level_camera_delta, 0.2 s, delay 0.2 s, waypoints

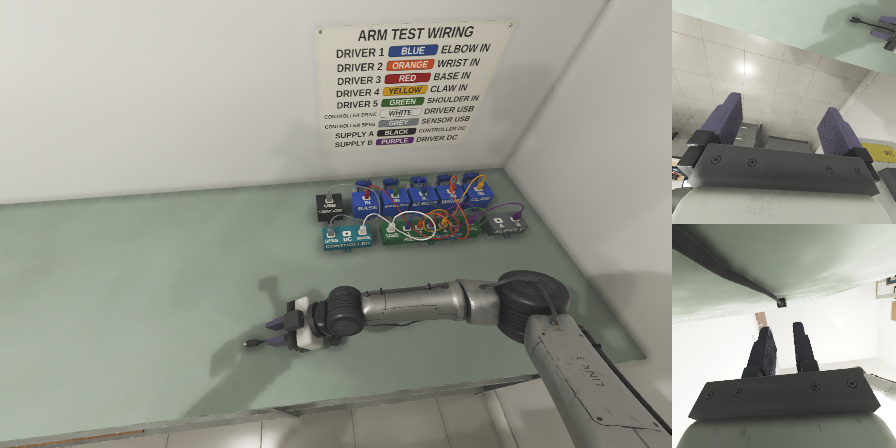R -132 599 165, -87 47 -13, 15 1 -99, 24. L -386 254 10, 0 100 0, 98 0 17, 94. Base. Head -10 52. Camera 1472, 0 79 62, 100 0 0

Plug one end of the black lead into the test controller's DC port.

R488502499501500499500 L500500500 B501500500 E504500
